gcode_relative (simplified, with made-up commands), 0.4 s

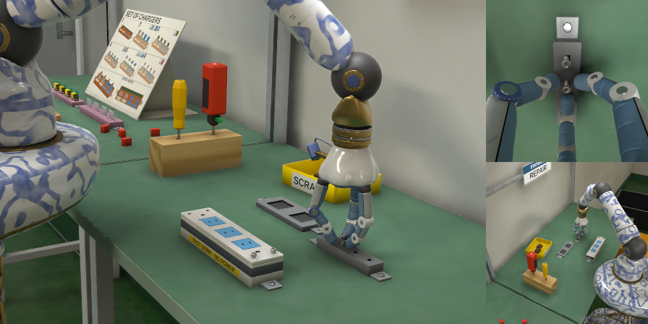R 302 -481 35, 0 1 -100, 58 -81 -1, 20, tips 0 -18 146, 15 9 146, -15 9 147. Base. Camera -674 -937 467, 80 53 -28, 56 -83 3

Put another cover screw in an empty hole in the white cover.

G91 G1 X0.0 Y0.0 Z0.0 A0.0 B0.0 C0.0 S6.6
M100 (thumb) 0.0 6.9 0.0
M100 (index) -6.6 -3.8 0.3
M100 (middle) 7.5 -4.0 0.3
